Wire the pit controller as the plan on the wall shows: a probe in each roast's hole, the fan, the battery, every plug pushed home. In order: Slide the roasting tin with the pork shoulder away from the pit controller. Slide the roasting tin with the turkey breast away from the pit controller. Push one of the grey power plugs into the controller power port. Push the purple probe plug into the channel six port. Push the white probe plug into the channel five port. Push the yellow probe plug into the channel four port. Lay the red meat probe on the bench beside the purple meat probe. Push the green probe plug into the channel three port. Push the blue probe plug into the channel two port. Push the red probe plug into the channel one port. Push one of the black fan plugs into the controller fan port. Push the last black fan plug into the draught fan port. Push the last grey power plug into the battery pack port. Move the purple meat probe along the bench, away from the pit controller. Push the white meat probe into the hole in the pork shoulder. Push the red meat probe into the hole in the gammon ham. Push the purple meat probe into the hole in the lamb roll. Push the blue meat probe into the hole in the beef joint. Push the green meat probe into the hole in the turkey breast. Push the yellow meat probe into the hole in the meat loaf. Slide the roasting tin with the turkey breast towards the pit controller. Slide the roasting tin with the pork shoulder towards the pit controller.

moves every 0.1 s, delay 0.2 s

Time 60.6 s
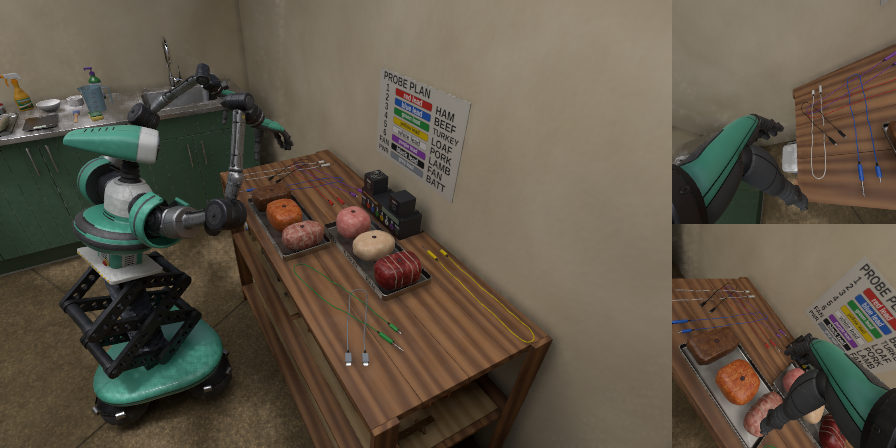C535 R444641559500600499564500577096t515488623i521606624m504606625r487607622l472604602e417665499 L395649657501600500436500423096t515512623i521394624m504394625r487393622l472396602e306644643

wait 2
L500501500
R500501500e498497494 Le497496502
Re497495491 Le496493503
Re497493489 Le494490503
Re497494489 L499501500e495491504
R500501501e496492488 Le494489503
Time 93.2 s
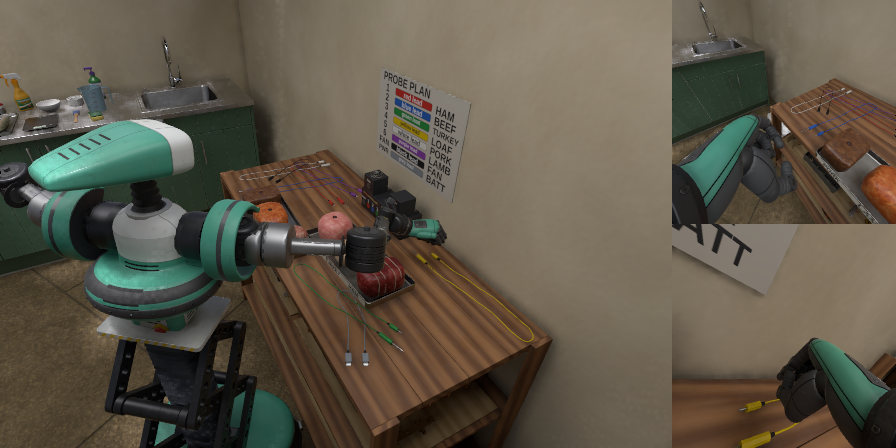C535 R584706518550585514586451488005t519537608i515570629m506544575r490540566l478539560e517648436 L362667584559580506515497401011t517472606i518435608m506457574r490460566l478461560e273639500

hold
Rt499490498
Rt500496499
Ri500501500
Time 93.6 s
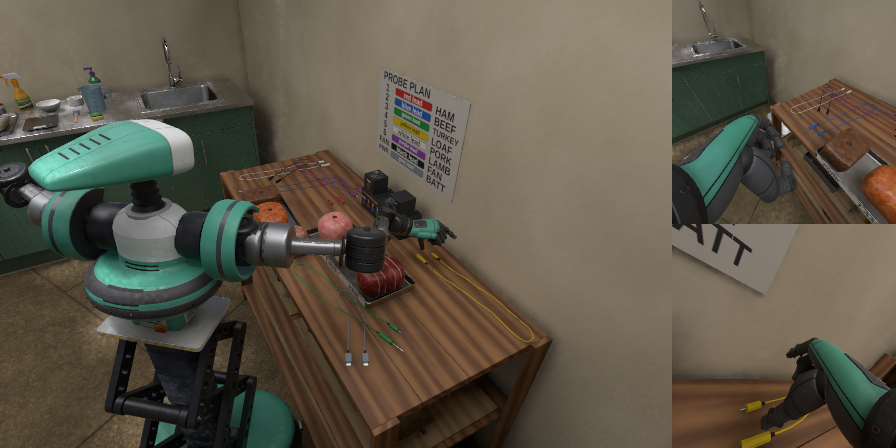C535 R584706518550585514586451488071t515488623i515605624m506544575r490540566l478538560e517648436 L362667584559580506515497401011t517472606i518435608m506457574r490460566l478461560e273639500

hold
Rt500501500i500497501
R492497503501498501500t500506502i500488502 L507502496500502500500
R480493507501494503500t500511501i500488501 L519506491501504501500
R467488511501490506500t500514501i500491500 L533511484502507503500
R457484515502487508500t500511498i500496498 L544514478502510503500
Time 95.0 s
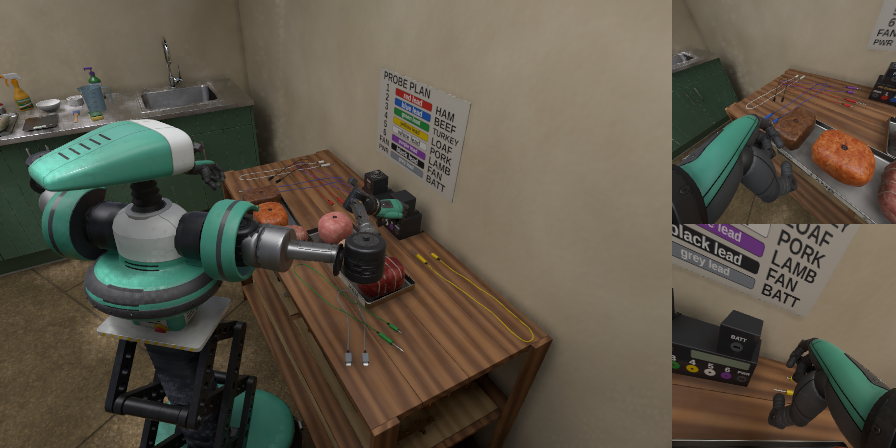C535 R542692533518592534593473525021t517521607i517571608m506544575r490540566l478538560e516645425 L402680564551586493484502401011t517472606i518434608m506457574r490460566l478461560e293638521

R450483520502484510500t500501499i501493498m500500498r500500499l501501498 L551517475502511503500
R449483519501484510500t499495500i500498501m500500499r500499500l500501500 L550517475502511503500
R449482519502484509500t500501500i500498501 L550516475502512503500e546505517
R449482520502484509500t501505499i501496499r501500500l501500500 L550516475503512503500e549504514
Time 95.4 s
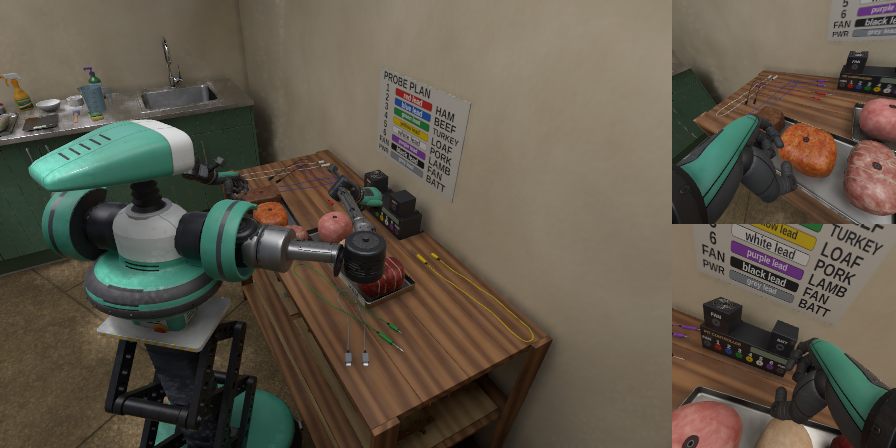C535 R521685541498592538588483544014t517526606i518566607m506544574r490540565l479539559e516646428 L423688553545589488468504405011t517472606i518435608m506457574r490460566l478461560e310638530

R450483520502484510500t502515495i503487494m500500498r500501498l501500498 L544515478502510503500e545504510
R450483520502485510500t501502500i500501500m500500501r500501500l501500500 L535512483502507502500e535504506
R450482520502485509500l500500501 L522506490501504501500e523500502
R449483520502484509500r500500501 L509502495501502500500e511500500
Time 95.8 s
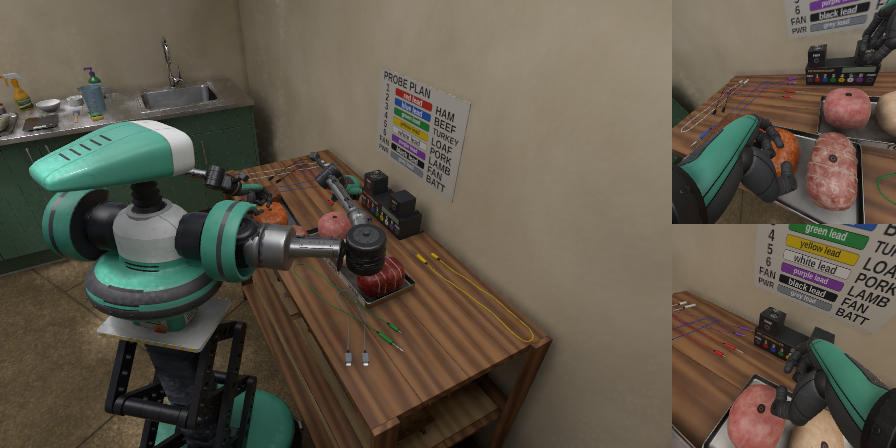C535 R500678549478590538578493562002t518533604i519558604m506544573r490540565l479539559e517645435 L441694544539591484454505411011t517472606i518434608m506457574r490460566l478461560e328640534

R449483520502484509500 Le501500500
R450484520502485509500
R456486518502487508500
R466488514502489507500e498493519
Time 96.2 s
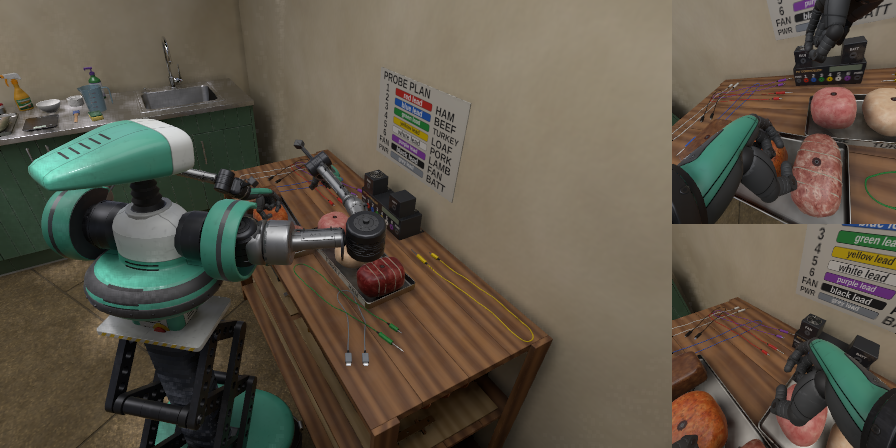C535 R478671557460585533563500578011t518528606i518566607m506544574r490541566l479539560e517643445 L445695541538591485451506413011t517472606i518434608m506457574r490460566l478461560e331640534

R479492508501493505500
R491495503
hold
hold
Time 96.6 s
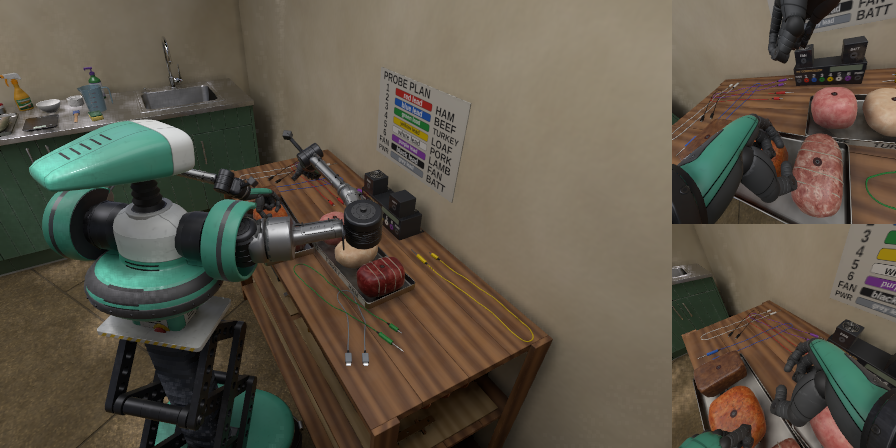C535 R466667562449581528552503585011t518528606i518566607m506544574r490540566l479539560e516640451 L445695542538591485451505413011t517472606i518434608m506457574r490460566l478461560e330640534

hold
B499499495
B498498482
B496496464
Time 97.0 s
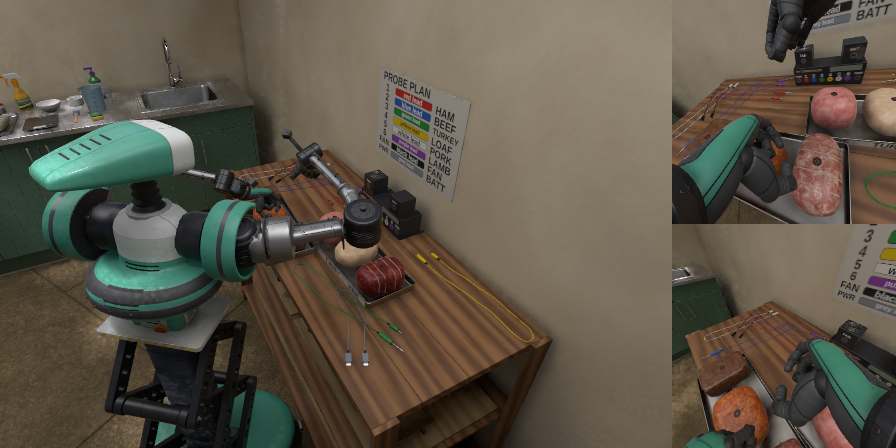C535 R466667562449581529552503585011t518528606i518566607m506544574r490540566l479539560e516641451 L446696541538591484451505413011t517472606i518434608m506457574r490460566l478461560e331640534

B494494448
B493492437
B492492431
B492492430
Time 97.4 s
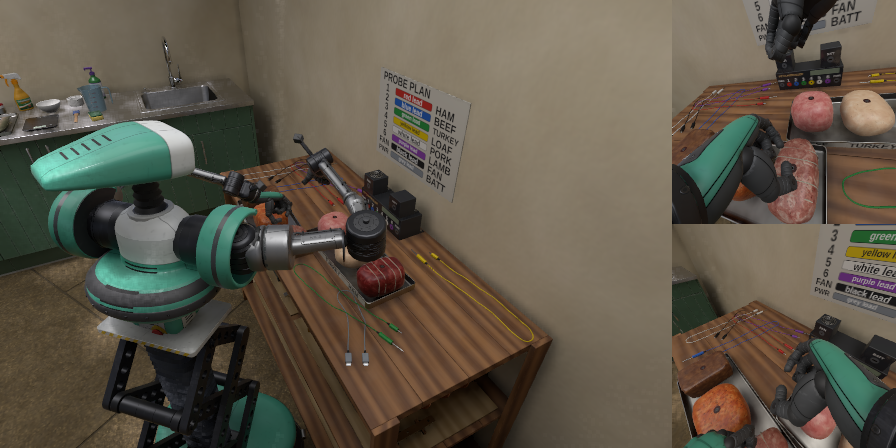C535 R483667548453581535563503577011t518528606i518566607m506544574r490540566l479539560e518641431 L460695530536591479440505420011t517472606i518434608m506457574r490460566l478461560e345640539

B493493435
L499499500 B494494446
B496496462
B498498480
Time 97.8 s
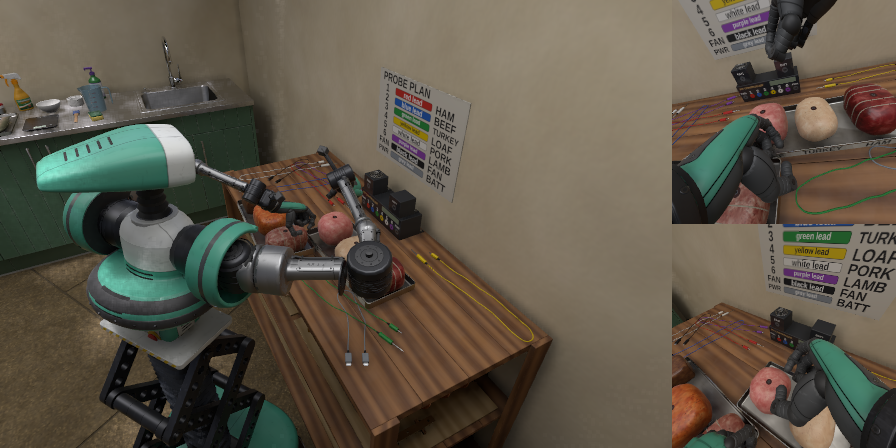C535 R503667525460581543576503565011t518528606i518566607m506544574r490540566l479539560e516641404 L477695512531591474427505432011t517472606i518435608m506457574r490460566l478461560e366640541

B499498487
B498496479
B498494462
B497492447
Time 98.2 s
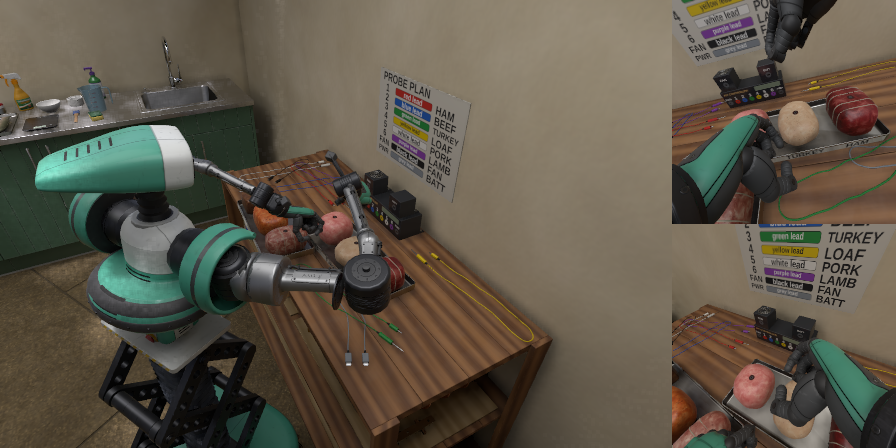C535 R508667518463581545580503560011t518528606i518566607m506544574r490540566l479539560e515641396 L482695506530591471423505437011t517472606i518434608m506457574r490460566l478461560e373640541

B496491436
B495490431
B495490431
B495491437
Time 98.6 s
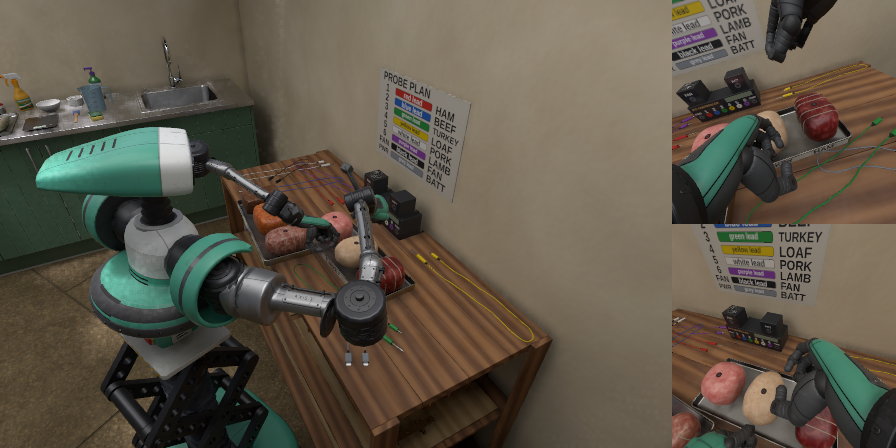C535 R524667493471581551589503546011t518528606i518566607m506544574r490540566l479539560e509641372 L496696486524591467413505451011t517472606i518434608m506457574r490460566l478461560e393640539

B496493448
B498495464
B499497482
B500498487
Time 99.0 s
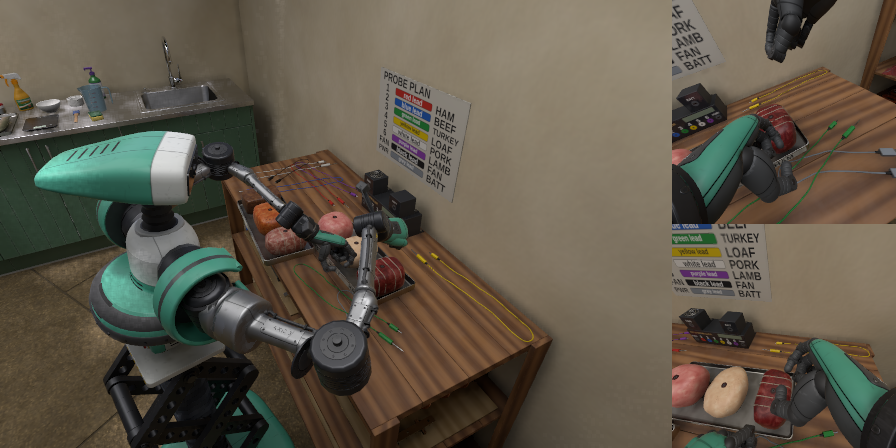C535 R532667470479581555595503532011t518528606i518566607m506544574r490540566l479539560e500641352 L504695467519591464407506464011t517472606i518435608m506457574r490460566l478461560e411640535

B500496478
B500494460
B499491446
B499490435
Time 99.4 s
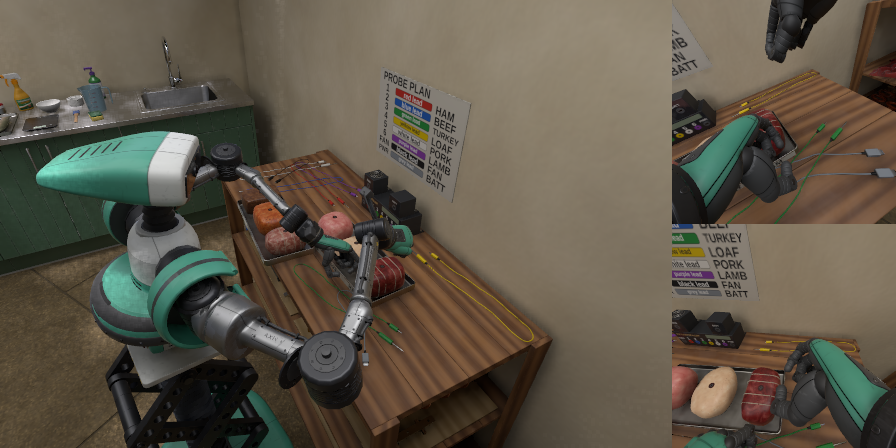C535 R535667461482581556597503526011t518528606i518566607m506544574r490540566l479539560e496641344 L507695459517591462405505470011t517472606i518434608m506457574r490460566l478461560e419640533

B499489430
B500490430
B500490436
B500492447
